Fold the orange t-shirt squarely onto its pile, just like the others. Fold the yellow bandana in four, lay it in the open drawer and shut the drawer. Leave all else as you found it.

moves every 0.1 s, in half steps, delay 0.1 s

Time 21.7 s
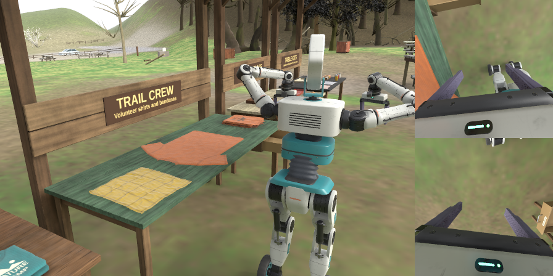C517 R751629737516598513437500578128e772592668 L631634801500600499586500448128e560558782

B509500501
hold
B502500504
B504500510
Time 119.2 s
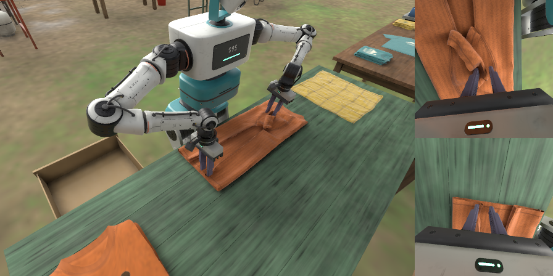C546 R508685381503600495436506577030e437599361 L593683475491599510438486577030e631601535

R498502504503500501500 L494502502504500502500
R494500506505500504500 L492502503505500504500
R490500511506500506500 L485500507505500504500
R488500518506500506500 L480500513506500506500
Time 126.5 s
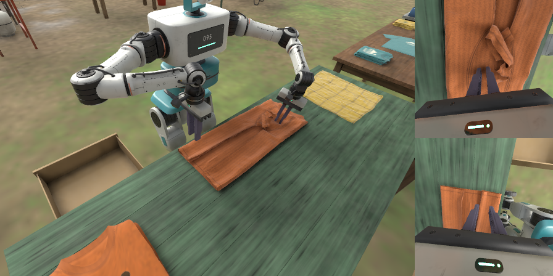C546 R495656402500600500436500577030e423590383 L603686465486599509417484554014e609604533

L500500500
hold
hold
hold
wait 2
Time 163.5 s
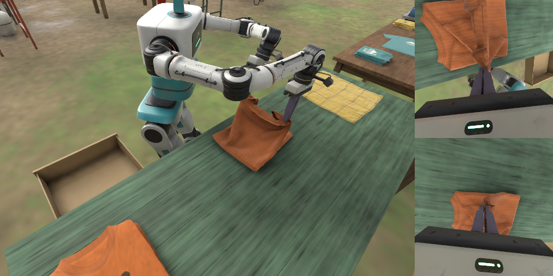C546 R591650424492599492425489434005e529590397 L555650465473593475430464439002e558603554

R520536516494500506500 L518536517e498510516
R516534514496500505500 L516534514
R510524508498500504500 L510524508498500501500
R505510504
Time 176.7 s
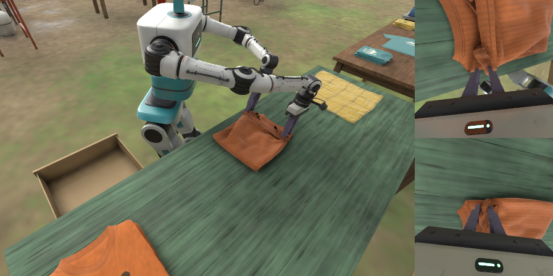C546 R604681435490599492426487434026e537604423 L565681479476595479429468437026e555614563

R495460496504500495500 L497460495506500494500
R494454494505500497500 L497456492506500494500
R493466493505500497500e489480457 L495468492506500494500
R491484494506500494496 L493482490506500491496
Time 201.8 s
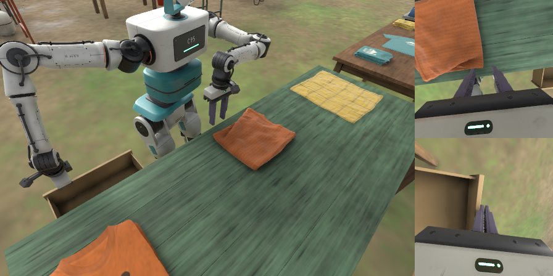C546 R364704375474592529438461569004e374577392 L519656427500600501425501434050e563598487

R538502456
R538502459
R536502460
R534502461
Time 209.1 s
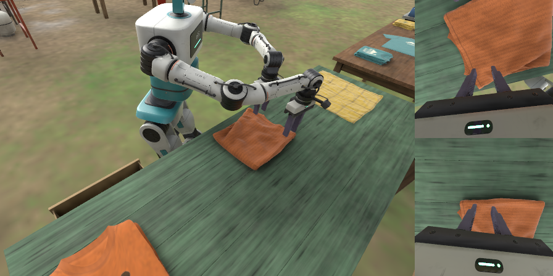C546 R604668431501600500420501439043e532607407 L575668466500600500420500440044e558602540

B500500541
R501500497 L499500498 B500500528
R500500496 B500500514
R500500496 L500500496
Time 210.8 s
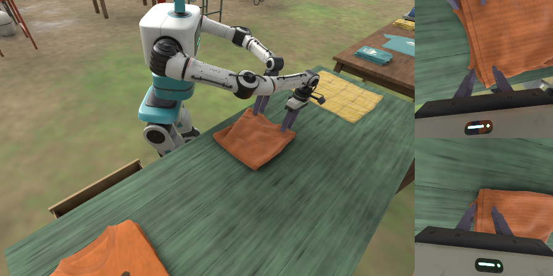C546 R606683445490599491426486434048e542610428 L576683475489599491426486434050e552612549

R502512499500500500500 L500510500
R500512500 L500510500
R499510503 L500512500
R500510500 L500512500
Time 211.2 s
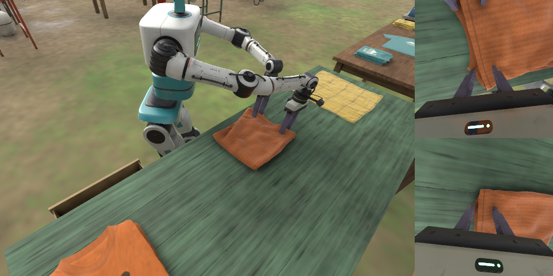C546 R606685445489599491426486434051e541611430 L576685475490599491426486435050e551614549

R500512500 L500512500
R500512500 L500510500
R500506500500500500497 L500506500
R500504500
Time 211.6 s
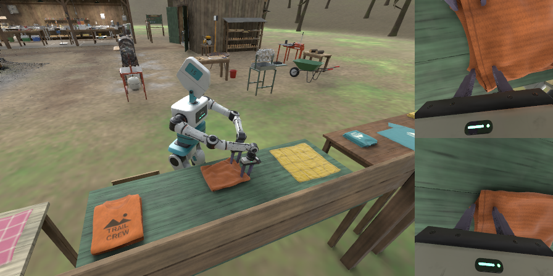C534 R580772515487599495407486465051e514696525 L563771554487599495407486465050e566699632

hold
hold
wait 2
R498504499500500500495 L497504500500500503492
R497504498500500503500
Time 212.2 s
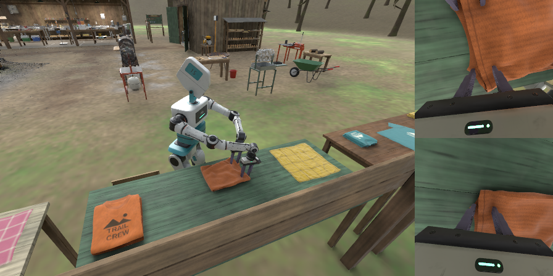C534 R580772515487599495407486465044e514697524 L563772554487599495407486465050e566699632

R494504498499500504495 L494506498499500504490
R494504498498500506500 L494504498499500504495
R494504498498500506495 L494504498499500504492
R492506497 L494504498498500506500
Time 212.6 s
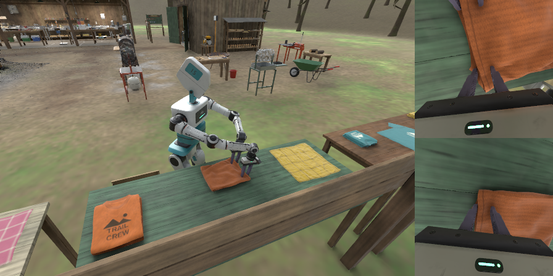C534 R579772515484599494408483465034e516695528 L562772553485599494408484465033e565700632

R492506497498500503494 L491504498498500506495
R491506496498500506500 L491504498499500504500
R492506497498500506494 L493504500499500504494
R492506497 L494504498499500504500
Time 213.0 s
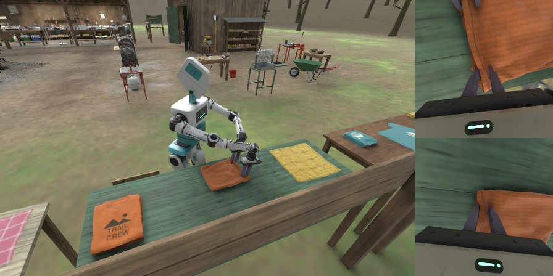C534 R578772515482598493408480465023e517695530 L561772553482598493408481465022e565700632

R492506497499500504495 L492504497499500504495
R492506494498500506500 L491504498498500506500
R492506497496500505494 L493504500498500506494
R492506497 L494506498
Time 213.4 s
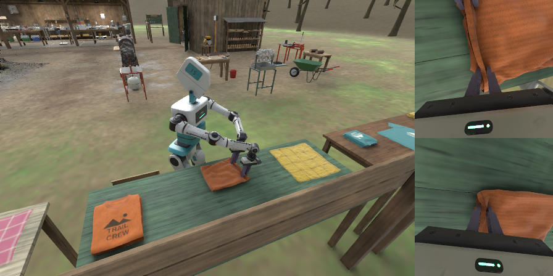C534 R577772514479597492409477465014e518694534 L560771553479597492409477465013e565701633

R492506497500500503493 L494504498500500503493
R495506496500500503493 L496504499500500503493
L500508503
hold
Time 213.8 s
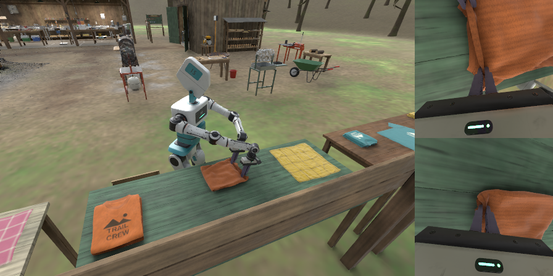C534 R576771514478597491409476465009e519693535 L559771552477597491409475466007e565701632

hold
hold
hold
R498508499 L502506501
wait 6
R498510499
hold
R498508499
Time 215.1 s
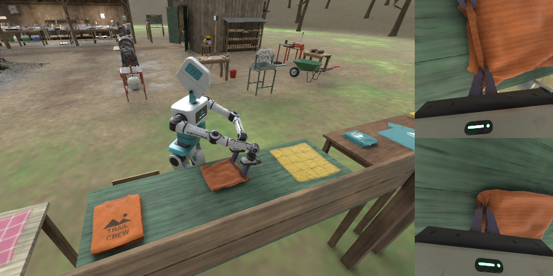C534 R576772514477597491409476465009e519693535 L559771552477597491409475466007e565701632

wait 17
R498510499
hold
R498508499
hold
hold
hold
hold
hold
hold
hold
hold
R498510499
hold
hold
R498508499
hold
hold
hold
hold
hold
hold
hold
hold
hold
R498498499e492506477 L499496502
R497486498 L497484500501502498500
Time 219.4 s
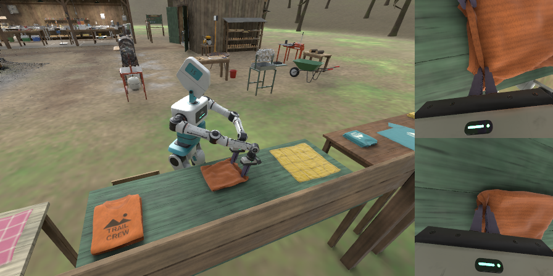C534 R576771514477597491409476465009e518693534 L559771552477597491409475465006e565701632

R494476495501502498500 L496474499
R492466497 L494464498501500498500
R492460497 L494460498502500497500
R494458498501500498500 L494458498
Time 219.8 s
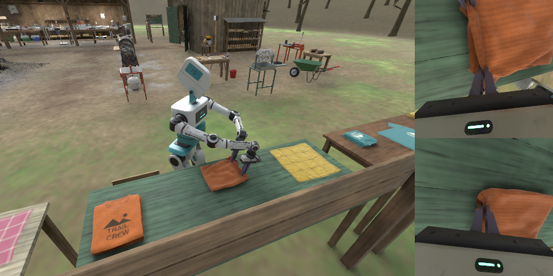C534 R575764513478597492409477466008e514693523 L558763552479597493409477466006e566698632

R492460497502500497500 L492460497500500497500
R492462497 L494462498
R496468499 L496468499501500498500
R497474500 L496474499
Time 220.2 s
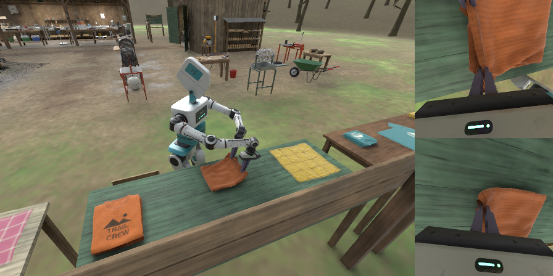C534 R573756513480598493409479466008e512691517 L556755552480598493408479466006e567694632

R498486499 L497486498
R498496499
R500500500500502500500
hold
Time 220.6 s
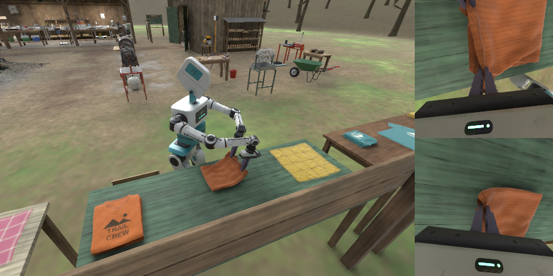C534 R573754513480598493408479466008e511691517 L556753551480598493408479466006e567693631

hold
hold
R498496499501500498500 L498496499501500498500
R497490498 L496490499
R495480496501498496500 L494480498501500496500
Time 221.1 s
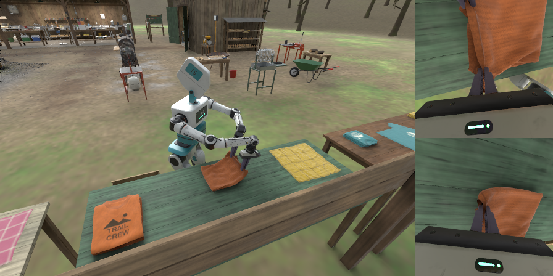C534 R573753512480598493408479466008e511691515 L555752551481598494408480466006e567692631

R494468498503498492500 L492470497502500494500
R491458496504500491500 L488458493504500491500
R489448495505500489500 L486450492505500489500e494462478
R488440493504498488500e469474455 L488444493504500488500e493454482
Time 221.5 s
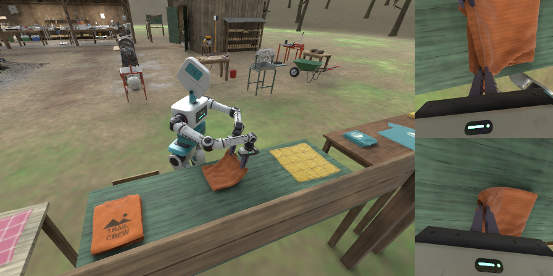C534 R571744512488599496407487465008e505689507 L553744550488599496407487465006e566686627

R486436495505498486500e465458452 L488440496505500486500
R486432495507500488500e465450457 L487436498505500486500
R485432497507500488500e466452462 L488436499505500486500
R485432497507502488500 L493436502505502489500
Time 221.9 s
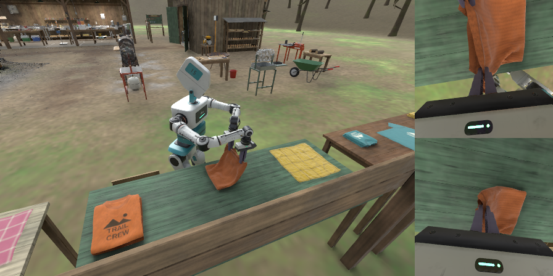C534 R568729510498600499407498464008e497680498 L550730549498600499406498465006e564676623

R484430498505502489500e466456472 L495434504505502489500e487436491
R484428498504504488500e468454476 L496432505504504488500e486426495
R483426500504506488500e468458479 L495428506505506486500e479422495
R484426501505506489500e467458484 L497428508505506489500e475418497
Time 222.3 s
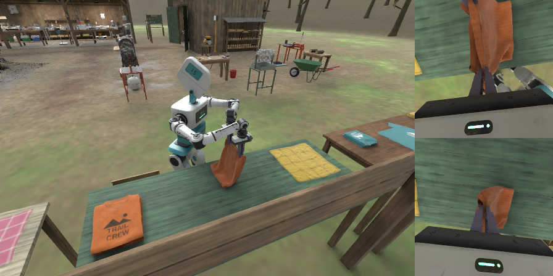C534 R564713510508600502406508467008e490671492 L549714550508600503406508468006e560661621

R484426501505508489500e471462486 L498430506505508489500e473426500
R484430501504510488500 L501434506504510488500e470434500
R484436501504510488500 L501440506505510486500e469440505
R485444504505512486500 L502446507503512485500e472446504
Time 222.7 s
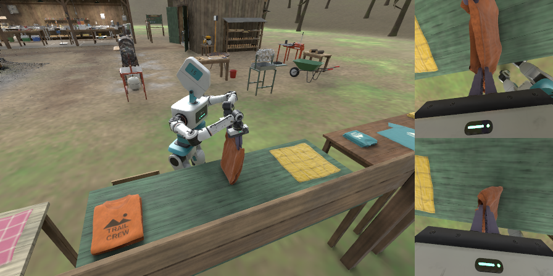C534 R561698510518598505405518474008e484664489 L549700552517598505405518475006e554645621

R486450505503514485500 L505452506503514485500e474452505
R488456509502514487500 L510456510503514485500e480462510
R489460515502516487500 L514460515503516485500e484462518
R491464518503518485500 L517464520502518484500e487458528
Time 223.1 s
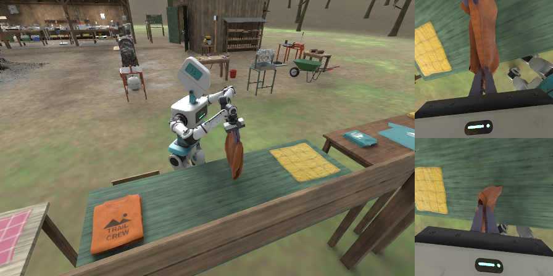C534 R558687512529596504405529486008e478661487 L552690554529596505405529486006e549636623

R492466521502518484500 L519466524502518484500e494464532
R492468524502518484500 L523468527502518484500
R495470526502520484500 L526470529502520484500
R497476528500520483500 L526476529500520483500
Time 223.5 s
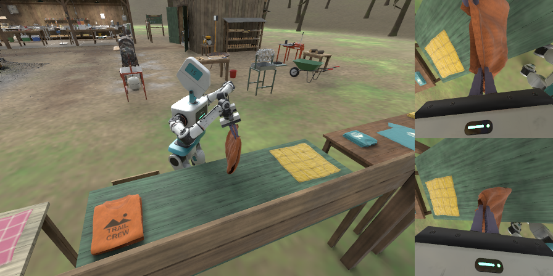C534 R556680518541591500409541500007e474660486 L556683560541591500409541501006e550630631

R497480528499520484500 L526480529499520484500
R497484528499520484500 L526484529499520484500
R500486530498520486500 L528486530498520486500
R502488534498520486500 L529490531498520486500
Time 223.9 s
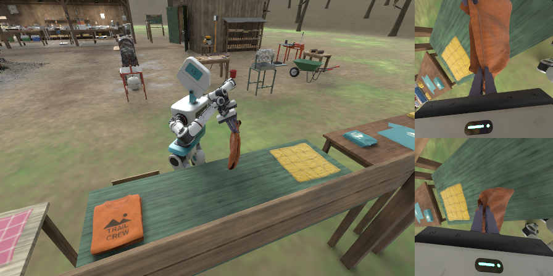C534 R556677524551585492416552513007e474658486 L562679566551586492416552514006e553628642

R503490540497520488500 L532490534498520486500e518498563
R504492542497522488500 L533490536497520488500e518500567
R505492544497522488500 L533492536497520488500
R507494545497518488500 L534494535497520488500
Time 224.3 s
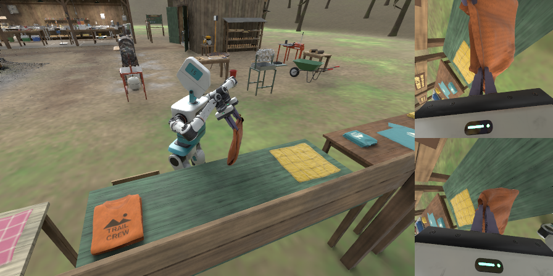C534 R557675533557579480424561525007e480653490 L570677574557580481424561525006e558628657

R506494542497516490500e525462531 L532496534498518489500
R506496536498514493500e513454529 L527496527499514492500
R504496528498512493500e513466527 L521496523498510493500
R503498520499508494500e510480517 L514498515498506496500
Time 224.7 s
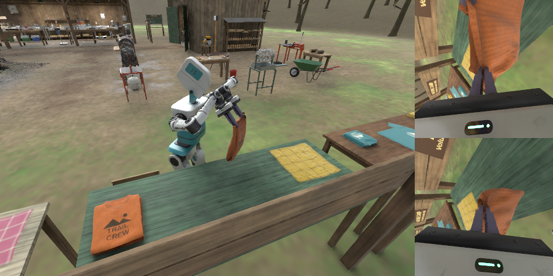C534 R558674542560575472432566531007e484645497 L576676580560575472432566532006e561632669

R502500511500504497500e503484510 L508500509500504497500
Re499490504 L503500502
hold
R500500500
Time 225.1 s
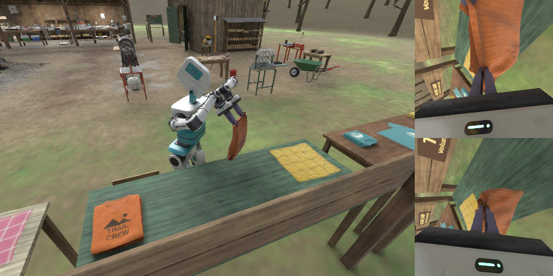C534 R558674543560574471433567532007e485643498 L577676581560574471433567533006e561633672

hold
hold
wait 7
B497500504
B492500515
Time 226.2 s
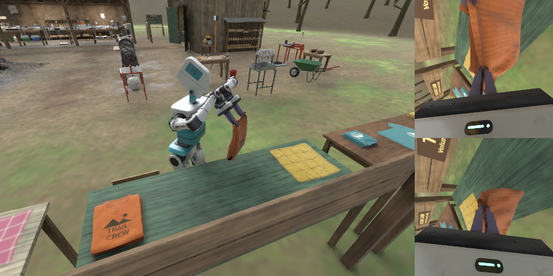C534 R558674543560574471433567532007e485643498 L577676581560574471433567533006e561633672

B484500528
L499498504 B477499540
R499496504 B471498551
L498498503 B466498561
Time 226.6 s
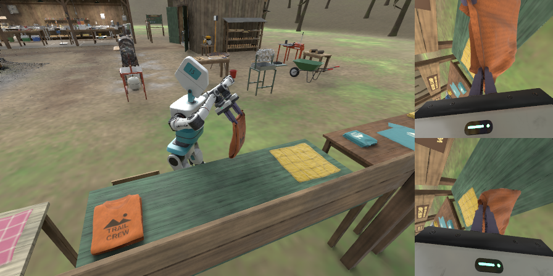C534 R558674556563574477430567525007e490643506 L573676596563574477430567526006e545633687

R499500502 B462498567
B459498571
B458497573
R498498499 B459497573
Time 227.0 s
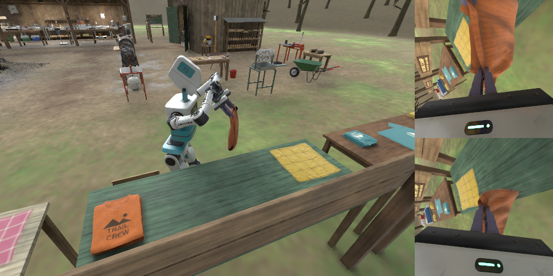C534 R552674584566574491426567510007e496643521 L558676626566574491427567511006e510633710

B461497570
B464498564
B469498556
B474499546
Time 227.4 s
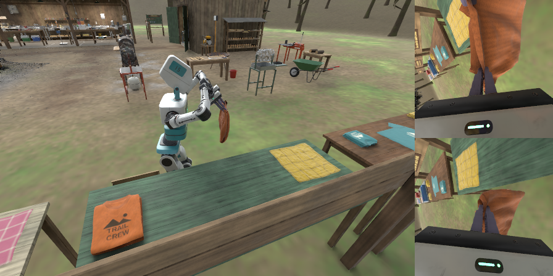C534 R540674610567574504426567495007e499643536 L537676652567574504426567495006e475633724

R502500497 B480499535
B488500522
B495500509
R502502497 L505502496 B495500501
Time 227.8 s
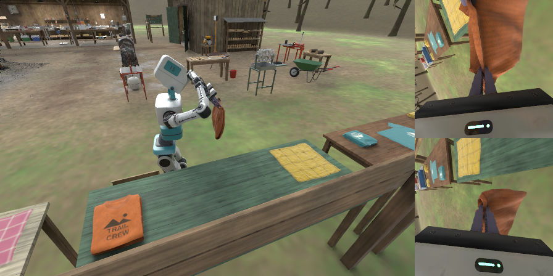C534 R533673620566574511427567488007e499643541 L526676662566574511427567488006e461633727

R502502497 B489500499
B480500500
B470500500
B461500500
